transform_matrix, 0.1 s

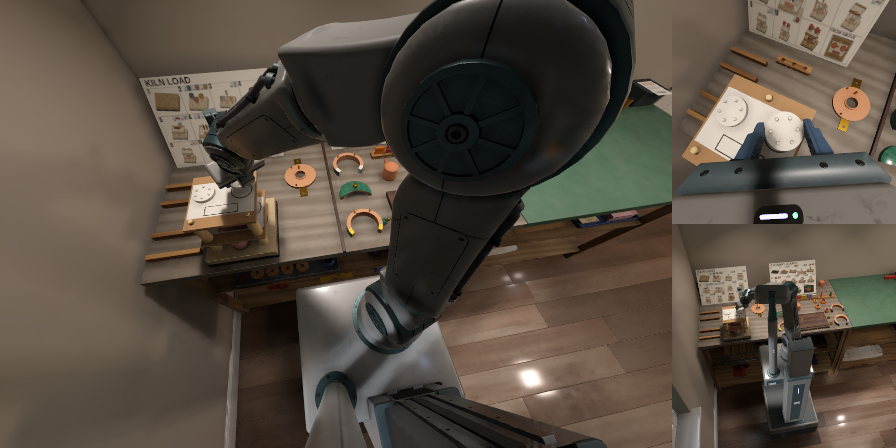R 424 317 1066, 48 29 -83, 51 -86 0, 54. Base. Camera -10 139 1493, 51 -9 -86, -17 -99 0
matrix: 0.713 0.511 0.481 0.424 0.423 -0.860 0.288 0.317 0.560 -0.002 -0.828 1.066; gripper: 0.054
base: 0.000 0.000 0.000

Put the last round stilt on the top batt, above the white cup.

matrix: 0.714 0.513 0.476 0.413 0.424 -0.858 0.289 0.322 0.557 -0.005 -0.830 1.057; gripper: 0.048
